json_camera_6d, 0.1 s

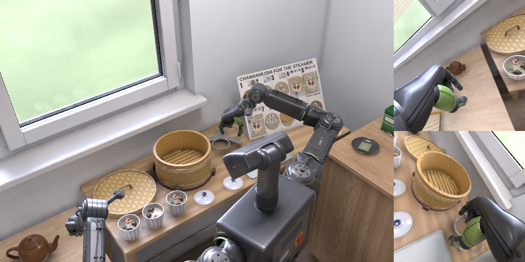R 142 7 1815, 5 81 59, -96 -11 24, 37, tips 15 11 124, 15 81 125, 6 44 74, -10 40 66, -22 39 59. L -340 331 1375, 5 80 60, 76 36 -55, 7, tips 15 -31 124, 15 -62 126, 7 -44 74, -10 -40 66, -21 -39 59. Base. Camera 1263, -5 -80 -60
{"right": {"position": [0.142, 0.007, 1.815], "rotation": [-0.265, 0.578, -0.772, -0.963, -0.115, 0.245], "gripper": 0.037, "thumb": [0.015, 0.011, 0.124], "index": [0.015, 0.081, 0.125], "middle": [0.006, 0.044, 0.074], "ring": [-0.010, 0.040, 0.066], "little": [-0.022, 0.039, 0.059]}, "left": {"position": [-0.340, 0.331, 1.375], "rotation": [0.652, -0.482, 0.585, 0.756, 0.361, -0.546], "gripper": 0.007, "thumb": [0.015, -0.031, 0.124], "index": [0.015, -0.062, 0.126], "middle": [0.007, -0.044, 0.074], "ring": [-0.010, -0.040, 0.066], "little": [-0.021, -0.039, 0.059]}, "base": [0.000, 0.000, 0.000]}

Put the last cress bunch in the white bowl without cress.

{"right": {"position": [0.180, 0.002, 1.848], "rotation": [0.025, 0.593, -0.805, -0.998, 0.057, 0.011], "gripper": 0.022, "thumb": [0.015, 0.021, 0.125], "index": [0.015, 0.069, 0.125], "middle": [0.006, 0.044, 0.075], "ring": [-0.010, 0.040, 0.066], "little": [-0.021, 0.039, 0.059]}, "left": {"position": [-0.341, 0.331, 1.375], "rotation": [0.652, -0.482, 0.585, 0.756, 0.360, -0.546], "gripper": 0.007, "thumb": [0.015, -0.031, 0.124], "index": [0.015, -0.062, 0.125], "middle": [0.007, -0.044, 0.074], "ring": [-0.010, -0.040, 0.065], "little": [-0.022, -0.039, 0.059]}, "base": [0.000, 0.000, 0.000]}
